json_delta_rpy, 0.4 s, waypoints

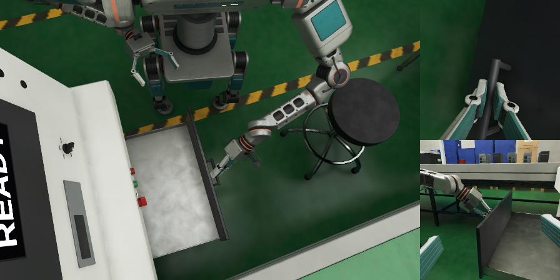R 282 -165 684, 87 48 -8, 49 -85 20, 144. L 647 15 519, 42 -62 -67, 11 -70 71, 11. Camera 917 -165 1906, -28 12 -95, 13 99 9

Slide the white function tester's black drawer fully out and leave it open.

{"right": {"position": {"x": -0.4, "y": 0.5, "z": 0.3}, "rotation": {"roll": -0.1, "pitch": 0.0, "yaw": 0.0}}, "left": {"position": {"x": -2.8, "y": 31.1, "z": 0.0}, "rotation": {"roll": 0.9, "pitch": -0.3, "yaw": 0.3}, "grip": 0.00}}
